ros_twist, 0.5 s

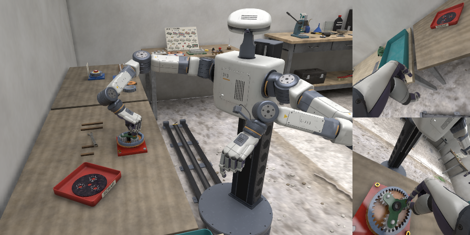R 510 -277 85, 0 -1 -100, -74 68 -1, 0, tips 15 41 123, 17 52 124, 6 45 63, -10 42 56, -22 42 51. L 494 276 163, 0 0 -100, -99 17 0, 32, tips 15 -14 124, 15 -79 126, 6 -43 74, -9 -40 66, -21 -39 60. Base. Camera 1109 682 705, -61 -67 -44, -74 67 -1

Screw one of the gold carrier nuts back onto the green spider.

right_twist: {linear: {x: 0.003, y: -0.002, z: 0.000}, angular: {x: 0.01, y: -0.01, z: -2.00}}
right_gripper: {position: 0.000}
right_thumb: {thumb_x: 0.000, thumb_y: 0.000, thumb_z: 0.000}
right_index: {index_x: 0.000, index_y: 0.000, index_z: 0.000}
right_middle: {middle_x: 0.000, middle_y: 0.000, middle_z: 0.000}
right_ring: {ring_x: 0.000, ring_y: 0.000, ring_z: 0.000}
right_little: {little_x: 0.000, little_y: 0.000, little_z: 0.000}
left_twist: {linear: {x: 0.000, y: 0.000, z: 0.000}, angular: {x: 0.00, y: 0.00, z: 0.00}}
left_gripper: {position: 0.032}
left_thumb: {thumb_x: 0.000, thumb_y: 0.000, thumb_z: 0.000}
left_index: {index_x: 0.000, index_y: 0.000, index_z: 0.000}
left_middle: {middle_x: 0.000, middle_y: 0.000, middle_z: 0.000}
left_ring: {ring_x: 0.000, ring_y: 0.000, ring_z: 0.000}
left_little: {little_x: 0.000, little_y: 0.000, little_z: 0.000}
cmd_vel: {linear: {x: 0.000, y: 0.000}, angular: {z: 0.000}}
